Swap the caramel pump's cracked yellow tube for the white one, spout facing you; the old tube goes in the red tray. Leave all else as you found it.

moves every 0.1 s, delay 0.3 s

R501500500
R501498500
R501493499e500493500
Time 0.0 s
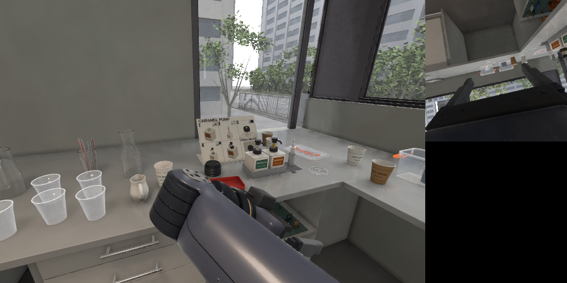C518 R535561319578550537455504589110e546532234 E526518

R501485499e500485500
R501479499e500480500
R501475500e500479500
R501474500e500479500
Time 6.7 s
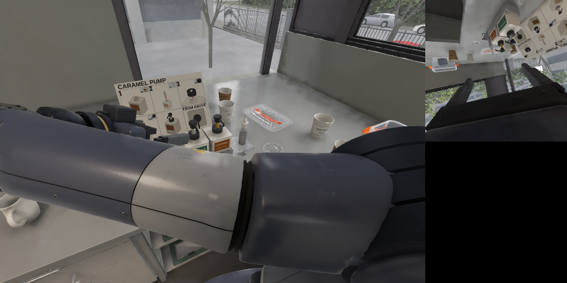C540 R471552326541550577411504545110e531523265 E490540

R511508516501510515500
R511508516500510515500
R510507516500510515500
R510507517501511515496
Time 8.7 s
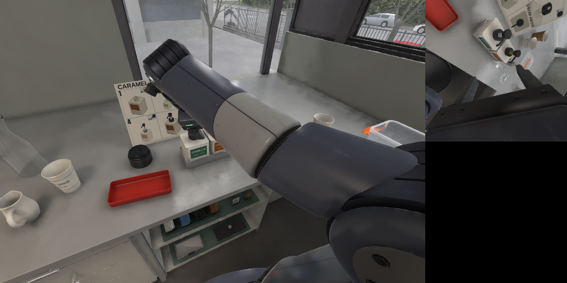C540 R490569362513583554504445583088e533523262 E490540

R509507517501510515500
R509506517501511515500
R509506518501511516500
R508506518501510515495
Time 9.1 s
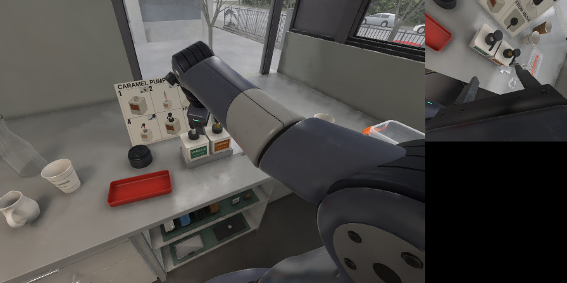C540 R493573370503584554530448580084e531523263 E490540

R508507517500510515500
R509507517500511515500
R509506518501511515500
R509506518501510515496
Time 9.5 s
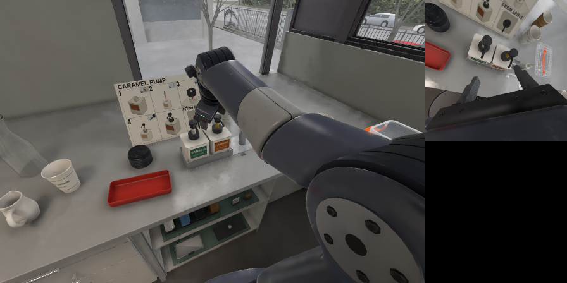C540 R497576378492583555554458573079e530523266 E490540

R509506518501510515500
R509505518501511516500
R509505518501511516500
R509506518501510515496
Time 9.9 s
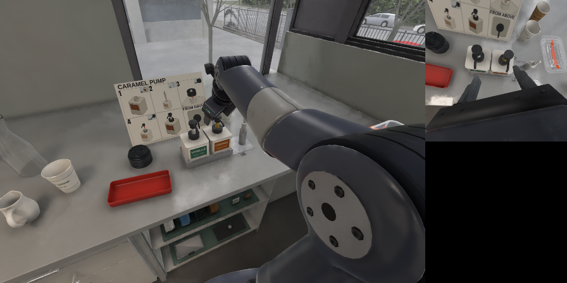C540 R500578385483581557571470563075e529523268 E490540

R508505517501510514500
R508505516501510514500
R507504512501507510500
R505502508500504506500
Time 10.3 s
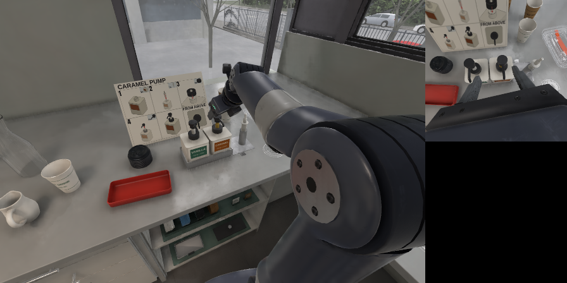C540 R504581393475575561586488550071e529523273 E490540

R502500503500502503500
hold
hold
hold
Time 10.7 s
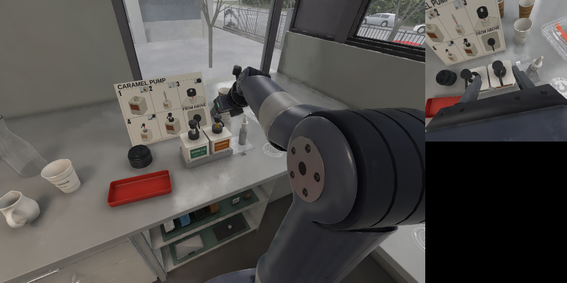C540 R506582398471571564591500541071e529524277 E490540

R498506505500500500495
R496514512500501500484
R492524521
R490530525500501500491
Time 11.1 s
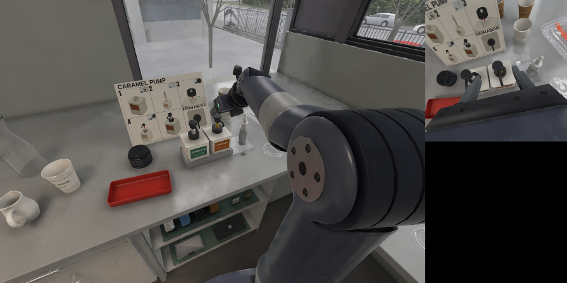C540 R506582398471571564591500541070e529524277 E490540

R492526522
R495516515
R497507507
hold
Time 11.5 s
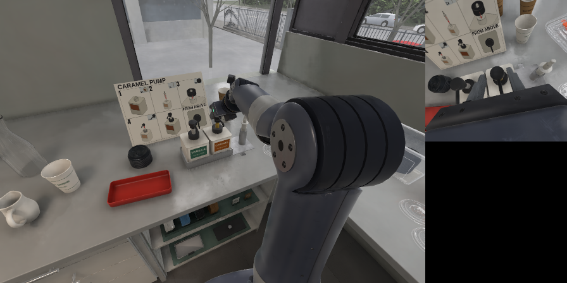C540 R502595408472571564592500540048e528526289 E490540

hold
R501499499500500500460
R501500499500500500460
R501500499500500500460
R501499499500500500461
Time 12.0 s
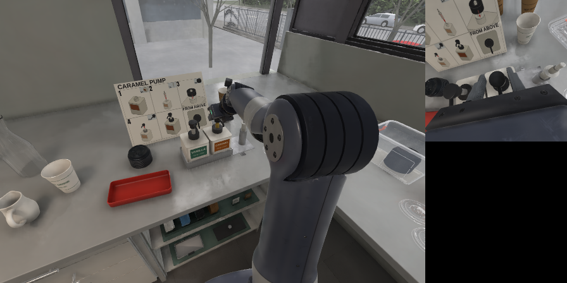C540 R501596410472571565592500540048e527527292 E490540

hold
hold
hold
hold
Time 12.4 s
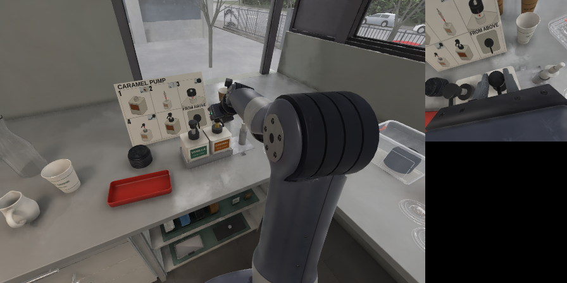C540 R501597410472571565592500540033e527527292 E490540

hold
hold
R501498499
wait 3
R503498500500500502500
R505498501499500504500
R506498502499500504500
R505498501499500503500
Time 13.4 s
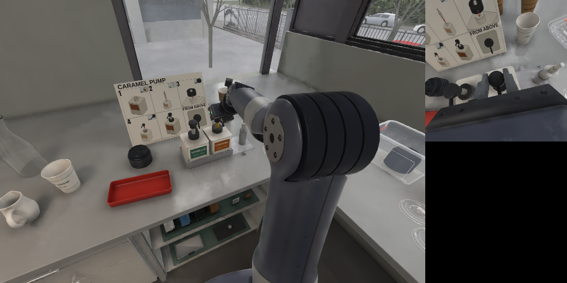C540 R501596410472571564592500540033e527527292 E490540

R503498500
R502498500500500501500
hold
hold
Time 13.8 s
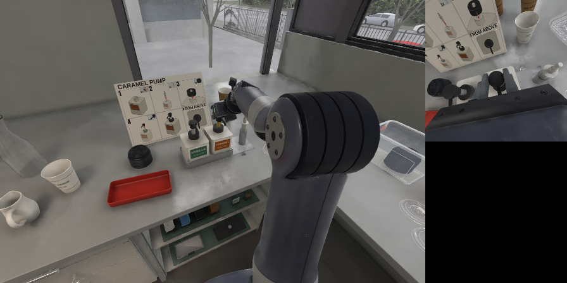C540 R503596410468571563592505540033e528527293 E490540

hold
R502497500
R503495500
R503493500
R503492500500500501500
R502496499
R499498498501501498500
R495500497502500496500
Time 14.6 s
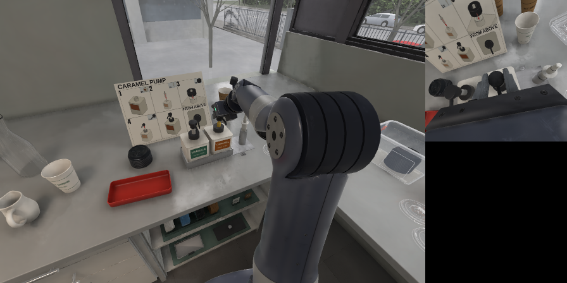C540 R504594411468570563591506540033e529527293 E490540

R494501497502500496500
R496501497501500497500
R498500498
hold
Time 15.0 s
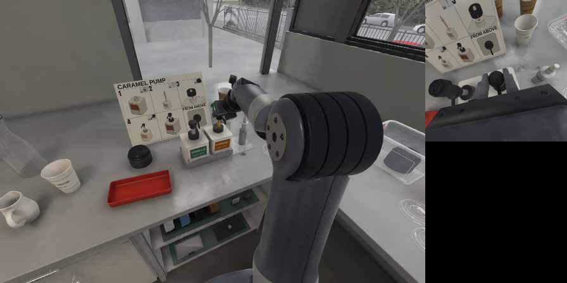C540 R503594410470570564592503540033e528527292 E490540

hold
hold
R501492499
R503486497
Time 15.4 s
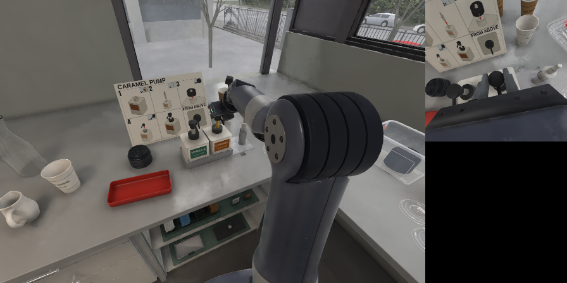C540 R501594409472571565592500540033e527527291 E490540

R514487486500499500500
R525493475500498500500
R532498468500497500500
R534504466500497500500
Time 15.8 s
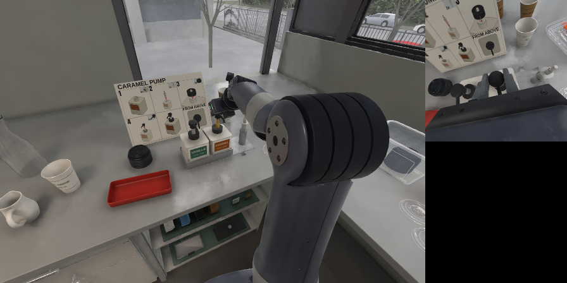C540 R502591408471571565592500540033e528526290 E490540

R530512471500498500500
R524521477500498499500
R516531484500498499500
R511538490500498500500
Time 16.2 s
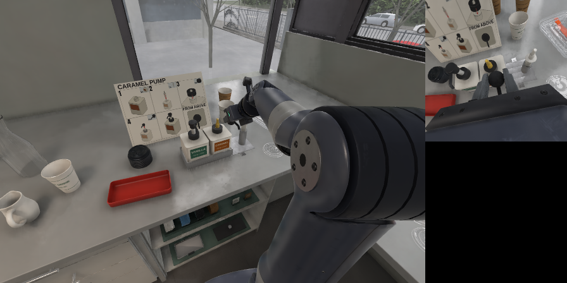C540 R517592394469570564590500544033e531524276 E490540

R506545495499498500500
R502550498
R500553500500499500500
R500552500
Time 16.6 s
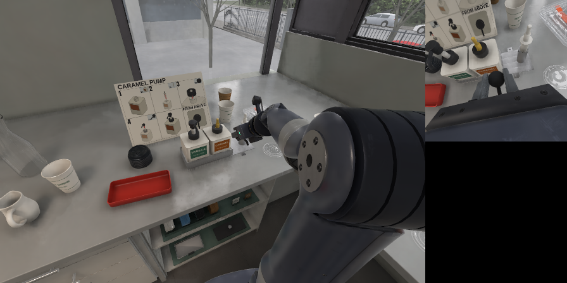C540 R522608389467571563588500547033e532524279 E490540

R500547500500499500500
R500542500
R500529499500499500500
R500515499501499500518
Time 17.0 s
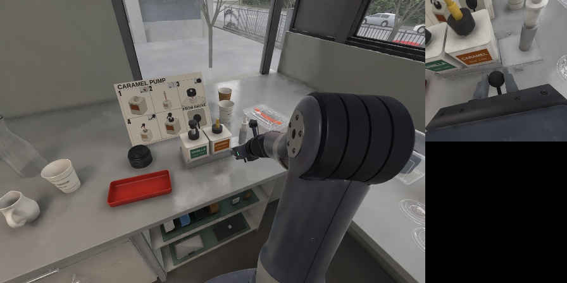C540 R522631389466571562588500548033e534528294 E490540

R500506499
hold
hold
hold
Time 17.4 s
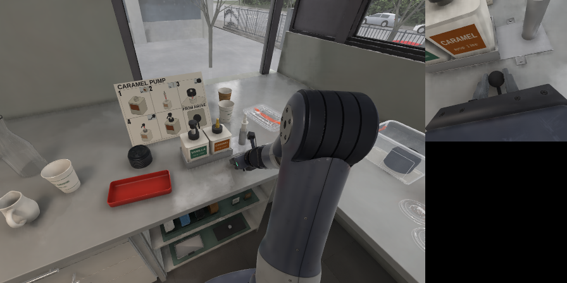C540 R522639388466571562587500549041e535531301 E490540

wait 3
R500500500
hold
hold
R500499500
hold
R500498500
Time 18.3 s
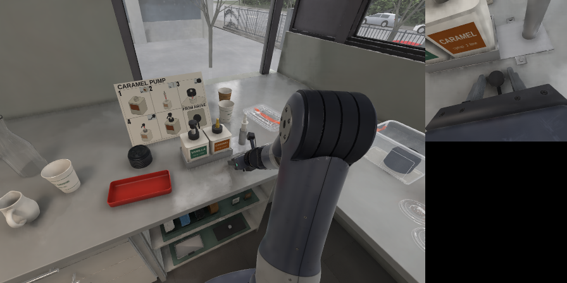C540 R522639389466571562587500549051e535531301 E490540

R501492499
R501485499499501500503
R501476499497504500500
R500470499494508501503
R502468498491512501500
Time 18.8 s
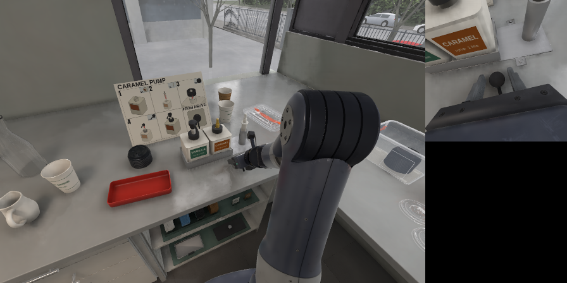C540 R522636389466571562588500548053e535530298 E490540

R503469498490514501503
R503469498489515501500
R503469498489515501503
R503468498489516501500
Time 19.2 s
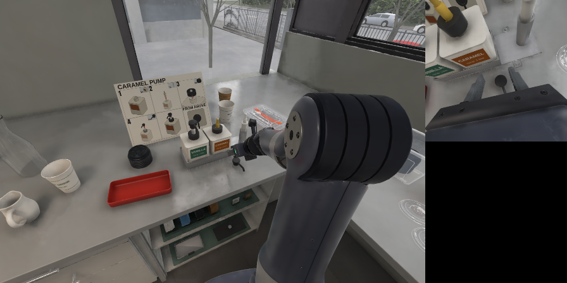C540 R523623388474577558594506534059e532526287 E490540

R503469498489516501503
R502470499489516501500
R499472501489515501503
R495476504489515501500
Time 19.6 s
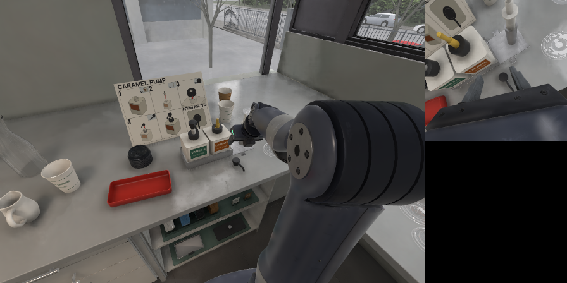C540 R524609388485586549599511510065e531524281 E490540

R492479507489515502500
R488483512490515502500
R484488516490515501500
R478493520489515501500
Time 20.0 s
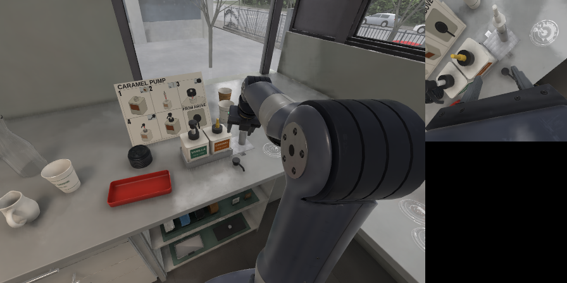C540 R522598390494593537598512485068e529525285 E490540

R474497524489515501500
R472500527490514501500
R473502526490514502500
R479511519490515502500
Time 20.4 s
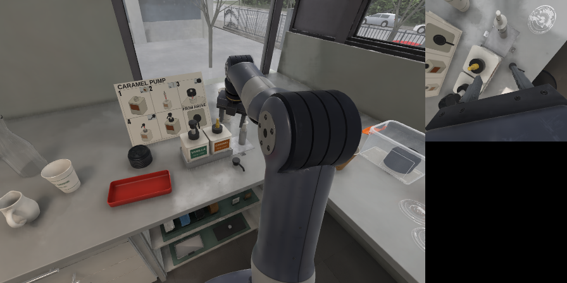C540 R512594398499598522592509462068e525531302 E490540

R486520511490514502500
R494526504492512501500
R499530500494509501500
R500525499497505501500
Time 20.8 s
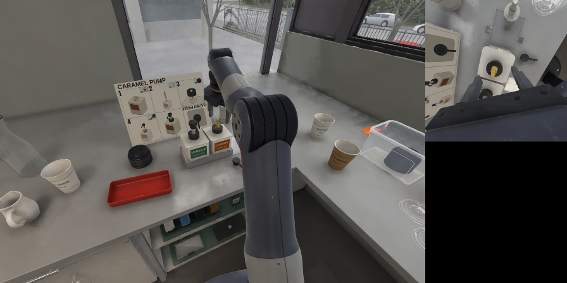C540 R503599407501600506581503442068e519543320 E490540

R501519499
R501510499
hold
hold
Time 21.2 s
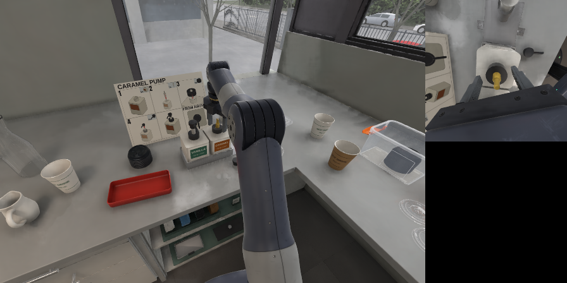C540 R502610407500600500575500434068e519546324 E490540

hold
hold
hold
R501499498
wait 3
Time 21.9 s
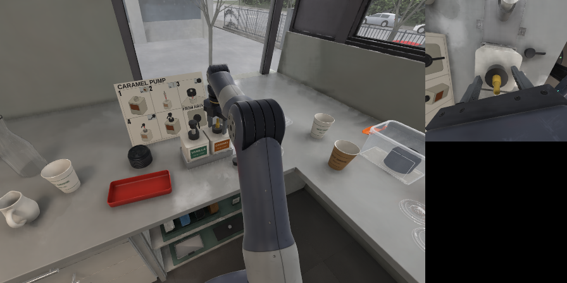C540 R502611407500600500576500434068e519546324 E490540

R501499499500500500488
R500498499
hold
hold
R501499499500500500460
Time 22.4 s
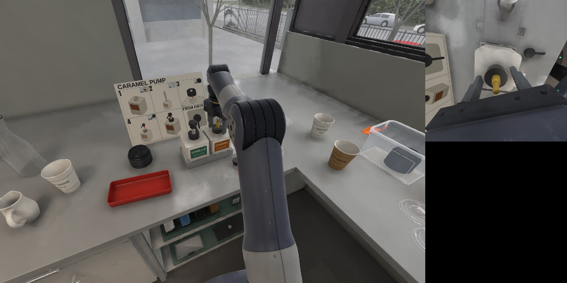C540 R502611407500600500576500434056e519546324 E490540

R501499499500500500460
R501500499500500500460
R501500499500500500490
R501500499500498500490
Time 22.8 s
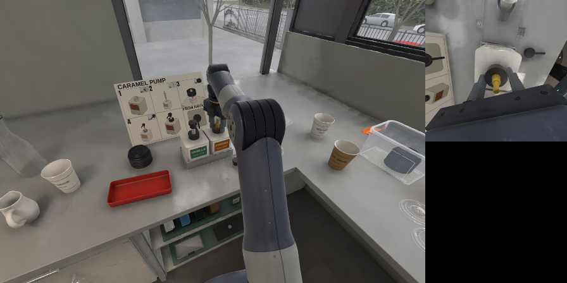C540 R502611407500600500576500435047e519546324 E490540

R501499499500481500490
R501499499500461500500
R501499499500452500500
R501499499500450500500
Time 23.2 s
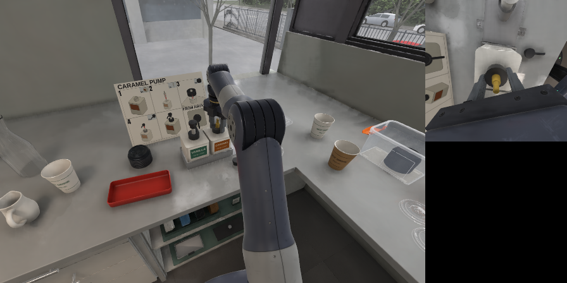C540 R502611407500600500583500444046e519546324 E490540

R501499499500450499500
R500499499500450499500
R500499499500450499500
R501499499500449499500
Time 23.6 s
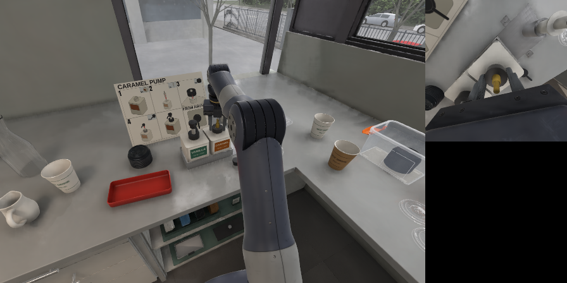C540 R503611407500600500600500505046e519546324 E490540

R501500499500449500500
R501500499500450499500
R501499499500449499500
R501499499500450499500
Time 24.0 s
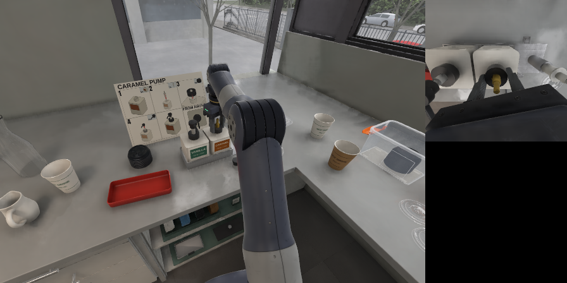C540 R502611407499600500562500579046e519546324 E490540

R501500499500450500500
R500499499500449500500
R500499499500449500500
R500499499501449500500
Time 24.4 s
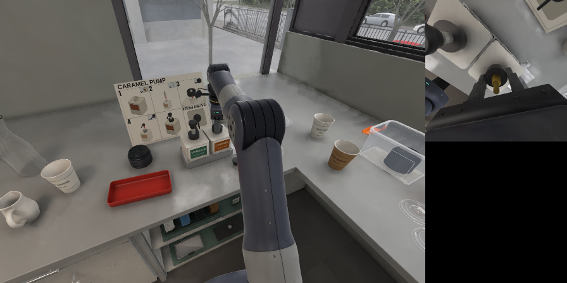C540 R503611407500600500500500600046e519546324 E490540

R500499499501450500500
R500499499500450500500
R501500499500449500500
R501499499501452500510
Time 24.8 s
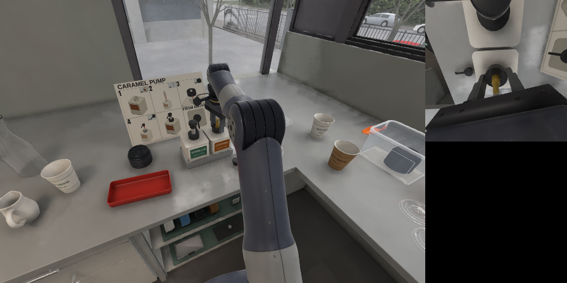C540 R502610407500600500431500572046e519546324 E490540

R500499499501469500500
R500499499500488500500
hold
R501500499500503500500
